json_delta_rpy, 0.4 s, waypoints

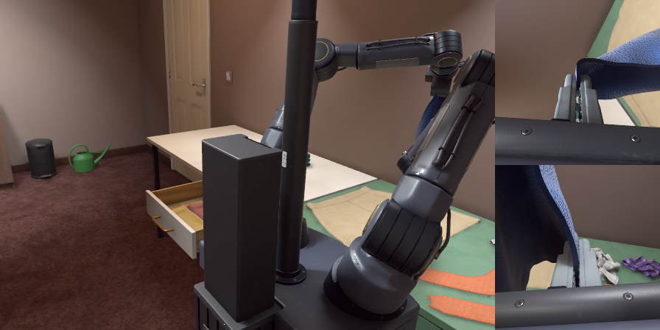R 585 -19 1118, 98 5 -20, 9 -97 22, 3. L 611 70 1328, 74 36 -57, -51 -25 -82, 3. Base. Camera -522 -544 1491, 54 77 -33, 82 -57 2

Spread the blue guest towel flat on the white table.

{"right": {"position": {"x": -8.3, "y": -8.0, "z": 13.3}, "rotation": {"roll": 3.3, "pitch": 4.1, "yaw": 13.8}, "grip": 0.00}, "left": {"position": {"x": -4.3, "y": 19.4, "z": 0.6}, "rotation": {"roll": -0.5, "pitch": 1.0, "yaw": -3.7}, "grip": 0.01}, "base": {"forward": 0.0, "left": 0.1, "turn_left": 0.0}}
